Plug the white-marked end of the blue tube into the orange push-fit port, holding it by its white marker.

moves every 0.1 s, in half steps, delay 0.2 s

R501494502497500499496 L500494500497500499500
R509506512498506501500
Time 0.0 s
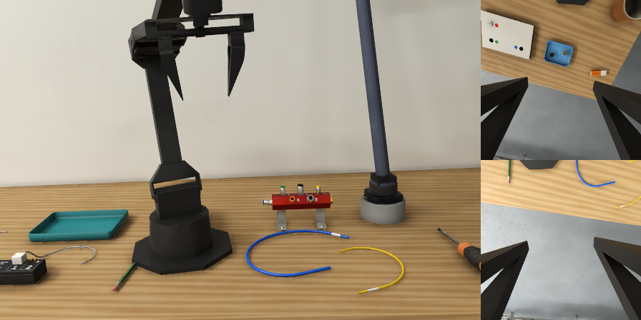C515 R488521424499600501599501512066 L706531450500600501599500513066

R524528530497516503493
R544550550498530505500
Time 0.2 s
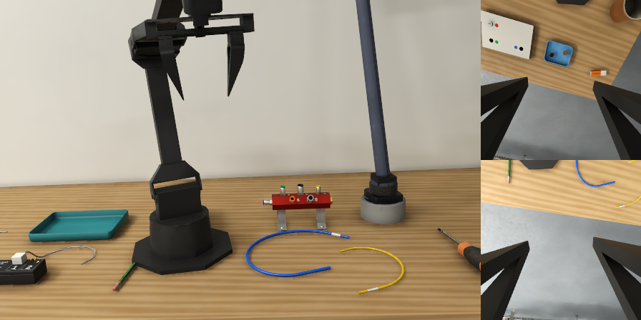C515 R489521424499600501599501511062 L706531450500600501599500513066

R558566566496542506495
R566576574496550508500
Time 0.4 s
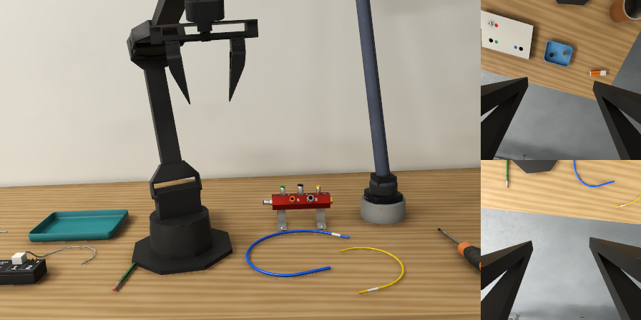C515 R493527429497600502600503500053 L706531450500600501599500513066

R567582578498556507496
R567584578501560508500
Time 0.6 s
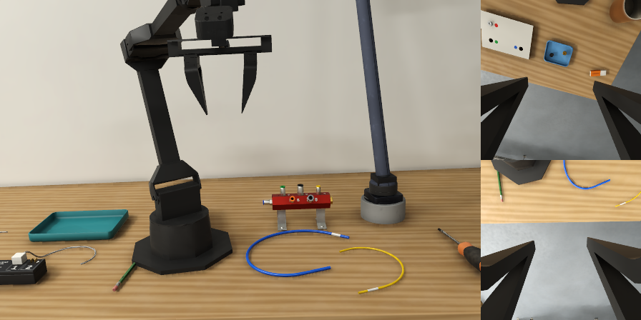C515 R497532433495600502599505488052 L706531450500600501599500513066

R565586572502564510496
R563582568504564511500
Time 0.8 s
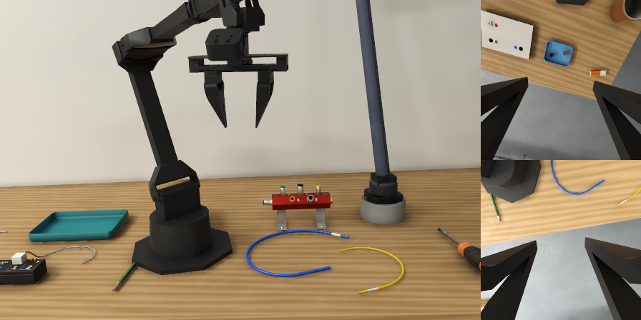C515 R502539439493600504595508469048 L706531450500600501599500513066

R560578565506564511495
R562578565508564510500
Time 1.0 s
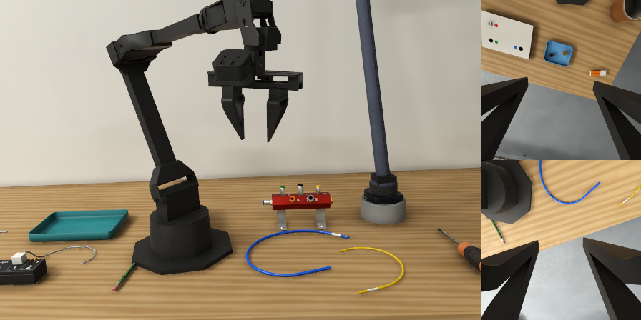C515 R509547446490599507584512447040 L706531450500600501599500513066

R562576565507564508496
R563576566507564506500
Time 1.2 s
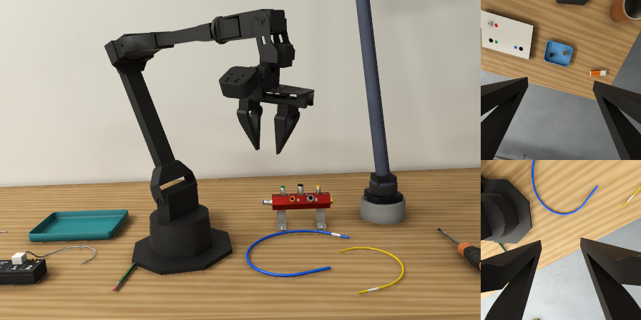C515 R512552450489599510575515436039 L706531450500600501599500513066

R563578568508566505495
R567578571508566505500
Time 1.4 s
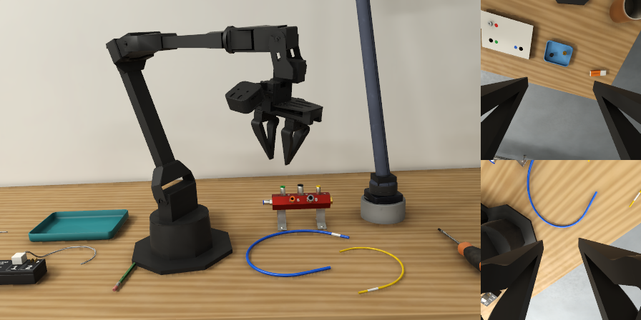C515 R517558455488598514561518423035 L706531450500600501599500513066

R569580573510566503496
R573582576510566503500
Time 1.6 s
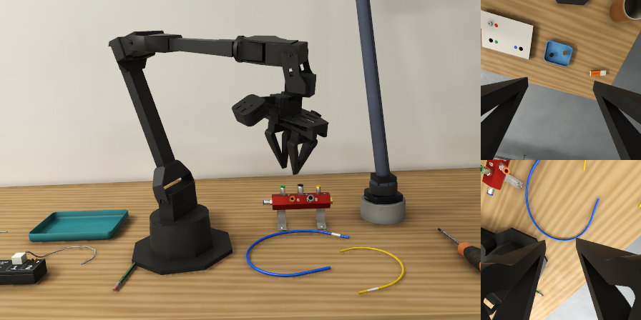C515 R523566462490598519539522410027 L706531450500600501599500513066

R573584577511566500500
R573588577511562500500
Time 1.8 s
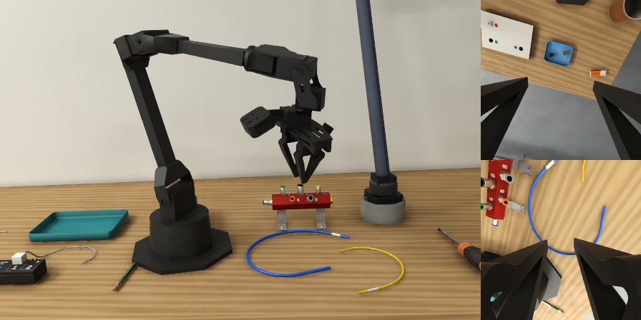C515 R528571466492597522525523406026 L706531450500600501599500513066

R571590576510558498500
R563592568508548497500
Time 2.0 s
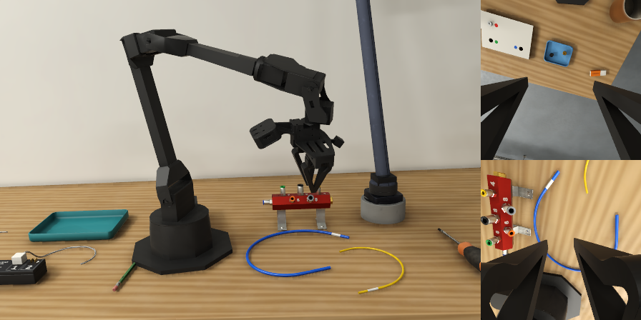C515 R533578472496596526506526404026 L706531450500600501599500513066

R557588562506538498500
R548580550503524497500
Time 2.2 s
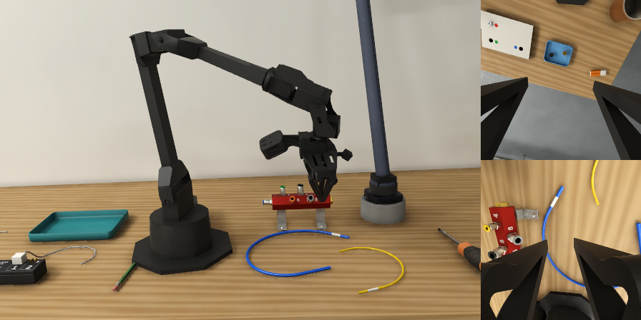C515 R539586478500596528491528404026 L706531450500600501599500513066

R541570542501514497500
R536556534500506496500
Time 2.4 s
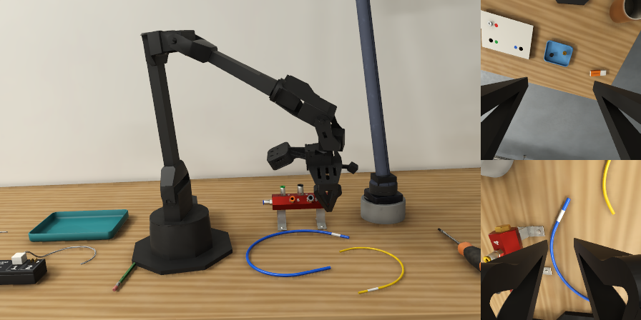C515 R543594483503596529483529406026 L706531450500600501599500513066

R533542526
R528528517
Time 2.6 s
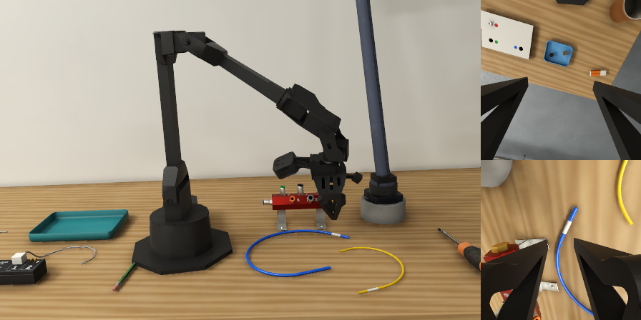C515 R546598485504596529482529406026 L706531450500600501599500513066

hold
hold
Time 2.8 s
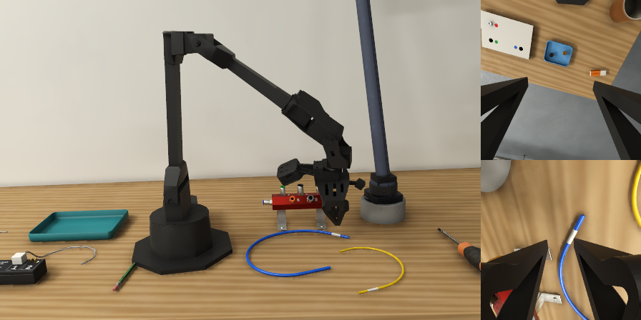C515 R547601487504596529482529406026 L706531450500600501599500513066

hold
R513492500500502494493
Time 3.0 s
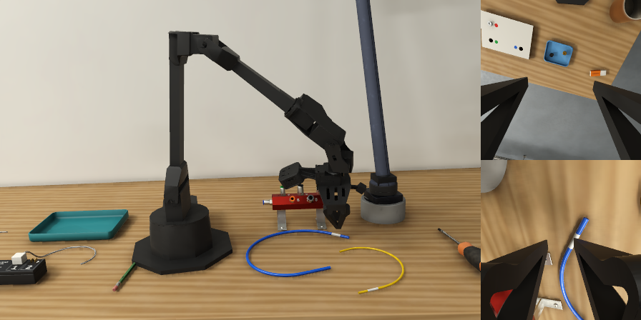C515 R547602487503596529482529406026 L706531450500600501599500513066

R507498491497504492500
R500504483493506492500
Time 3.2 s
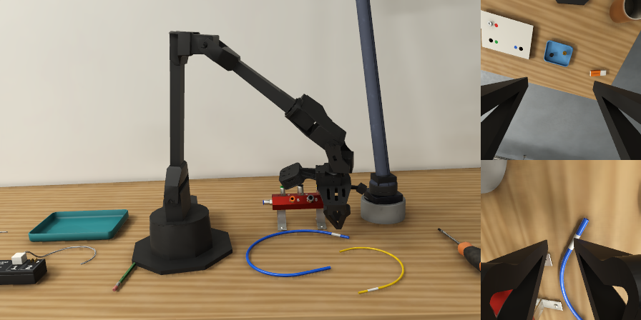C515 R548602487504596529481529406019 L706531450500600501599500513066

R493514481494506496500
R493516486
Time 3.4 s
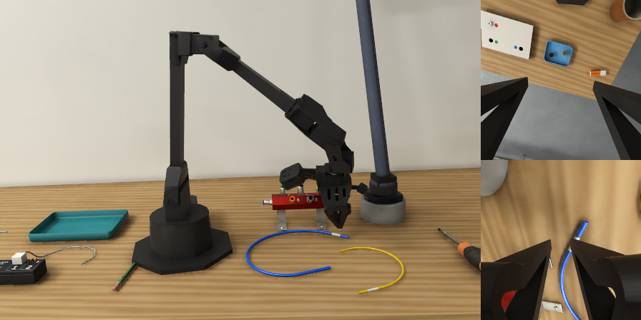C515 R547604486505596528481528406019 L706531450500600501599500513066

R498512490
R500510496
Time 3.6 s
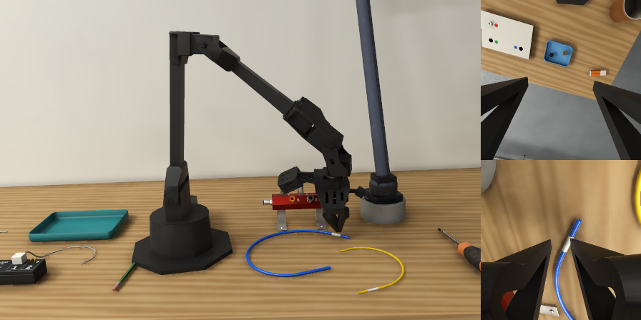C515 R547605485506596527480527406019 L706531450500600501599500513066

R501508497
R501506497
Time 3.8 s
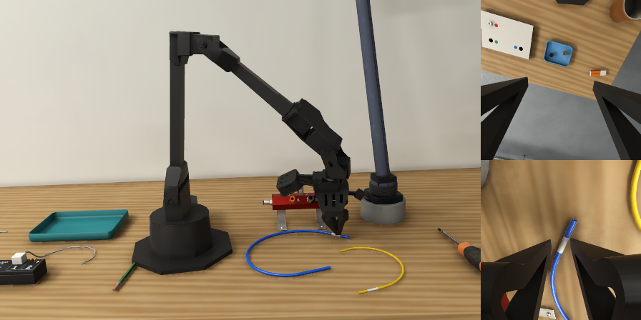C515 R547606485506596526480527406019 L706531450500600501599500513066

R502506499
R502506499
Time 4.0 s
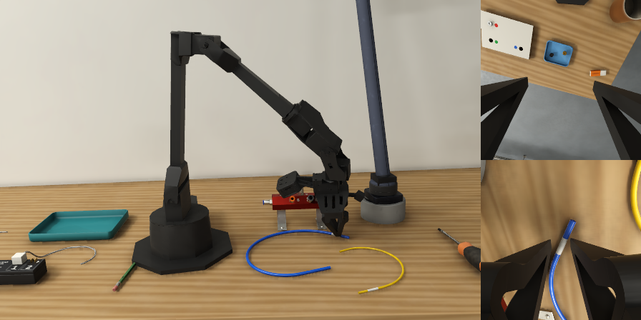C515 R547606485506596526480527406019 L706531450500600501599500513066

hold
hold
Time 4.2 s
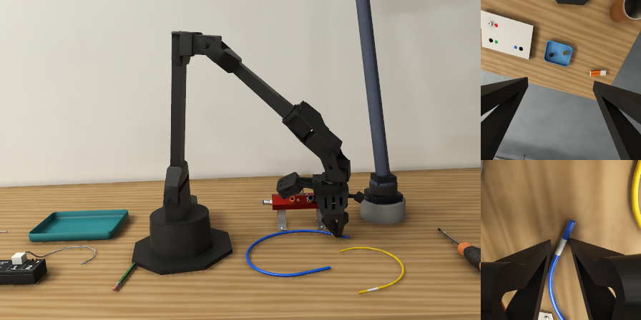C515 R547607485506596526480527406019 L706531450500600501599500513066

R501504497
R502504495499502498481
hold
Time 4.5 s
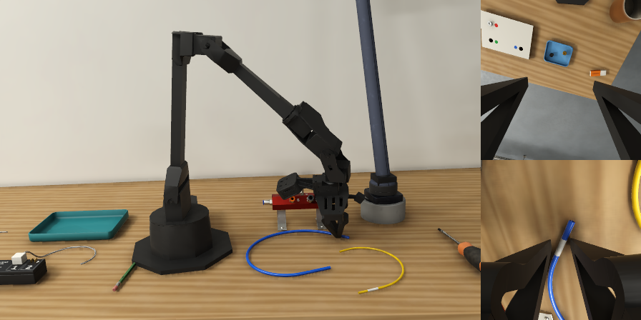C515 R547607485506596527479527406019 L706531450500600501599500513066

hold
hold
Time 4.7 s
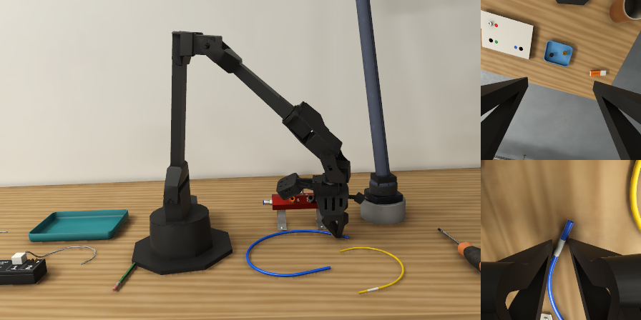C515 R547607484507596526479527406008 L706531450500600501599500513066

hold
hold
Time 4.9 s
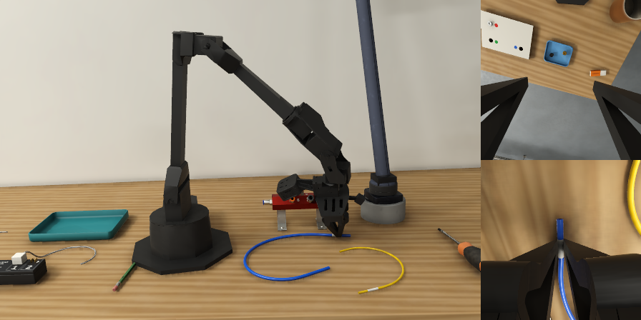C515 R547608484507596526479527406005 L706531450500600501599500513066

hold
hold
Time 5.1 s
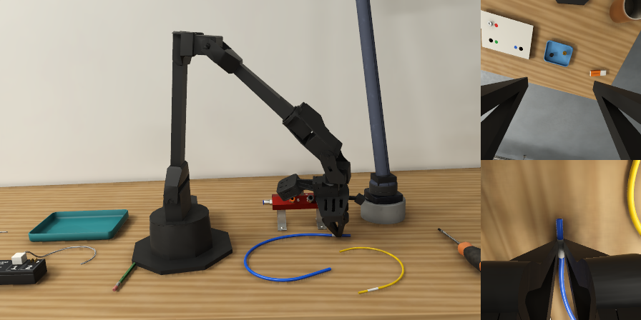C515 R547608484507596526479527406005 L706531450500600501599500513066

hold
hold
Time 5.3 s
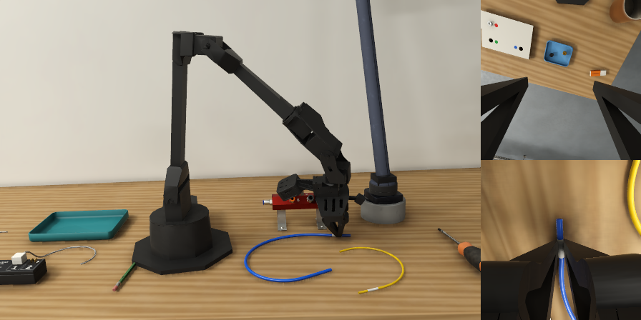C515 R547608484507596526479527406005 L706531450500600501599500513066

hold
hold
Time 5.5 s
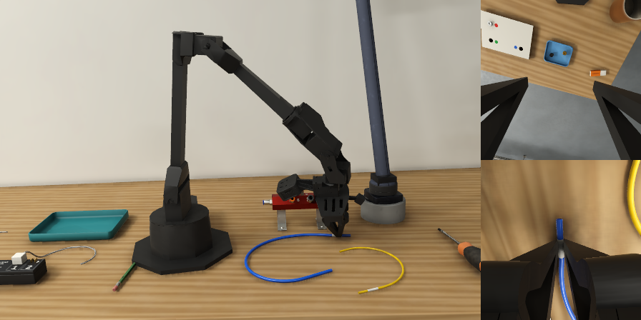C515 R547608484507596526479527406005 L706531450500600501599500513066

hold
hold
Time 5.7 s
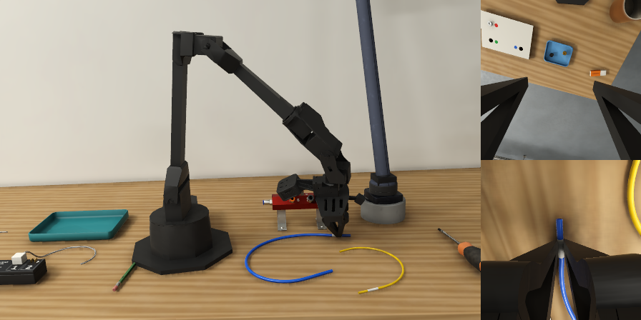C515 R547608484507596526479527406005 L706531450500600501599500513066

hold
hold
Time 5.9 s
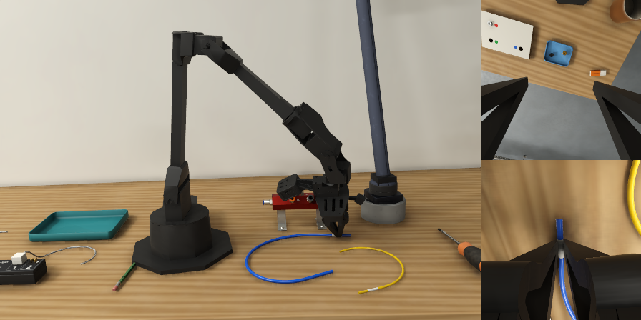C515 R547608484507596526479527406005 L706531450500600501599500513066

hold
hold
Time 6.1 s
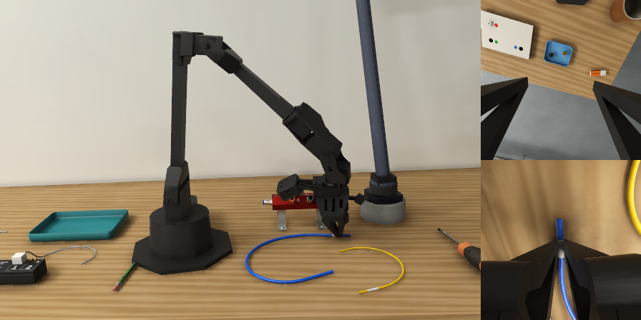C515 R547608484507596526479527406005 L706531450500600501599500513066

hold
hold
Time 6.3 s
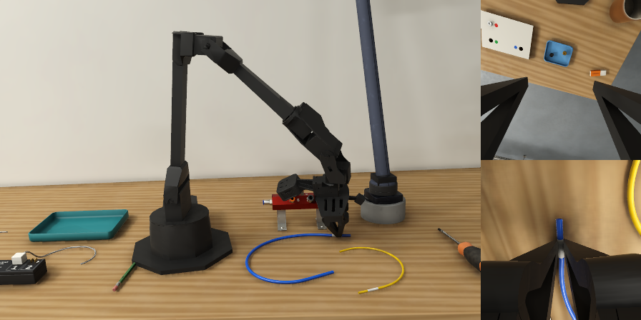C515 R547608484507596526479527406005 L706531450500600501599500513066

hold
hold
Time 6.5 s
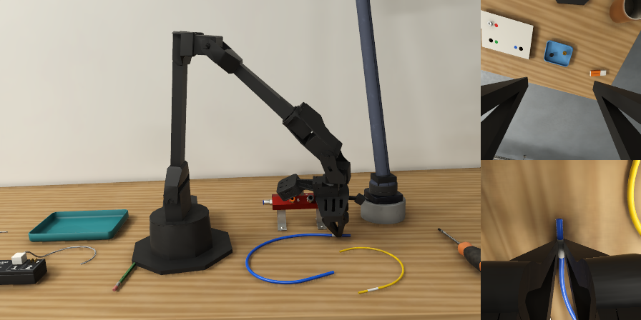C515 R547608484507596526479527406005 L706531450500600501599500513066

hold
R502480493500490496500
R501464485500480494500
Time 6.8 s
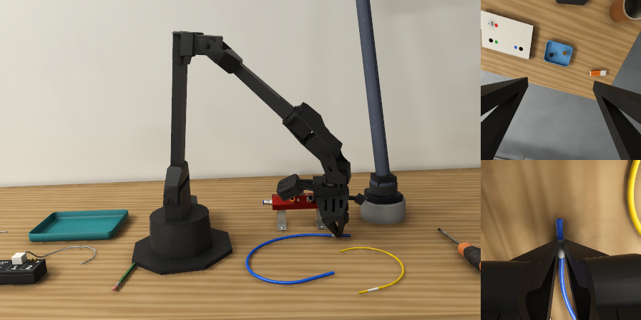C515 R547608484507596526479527406005 L706531450500600501599500513066

R496458478500470494500
R497458474499466492500
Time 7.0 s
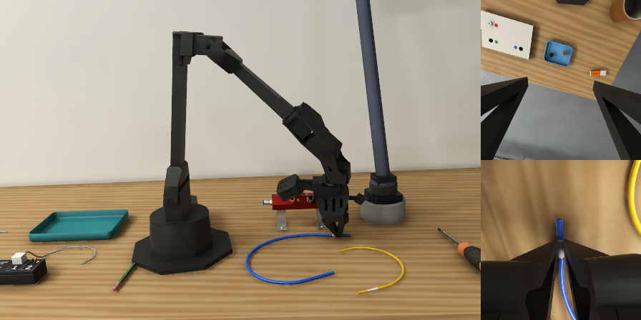C515 R545607483505596527485528405005 L706531450500600501599500513066

R494468477497464492500
R490476478497462492500
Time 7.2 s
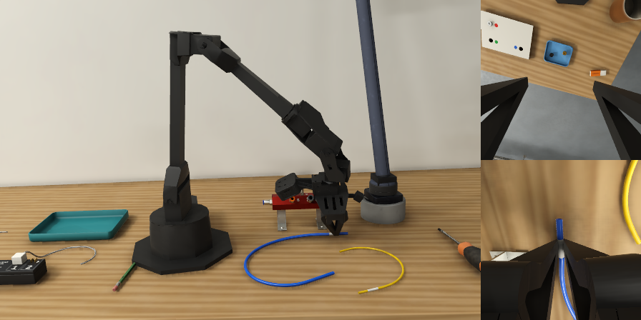C515 R544605481502596528495528404005 L706531450500600501599500513066

R486480480498462494500
R481486477499462496500
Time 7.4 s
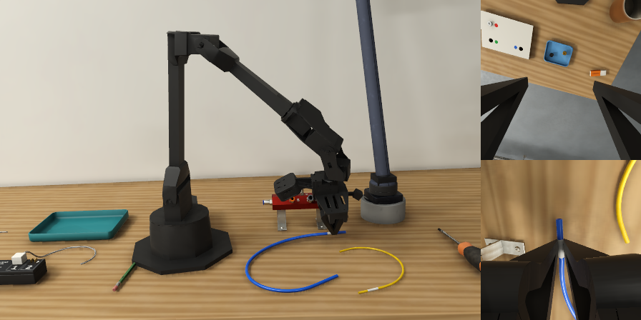C515 R543604480500596528503527404005 L706531450500600501599500513066

R474494475499464498500
R470504477500466500500
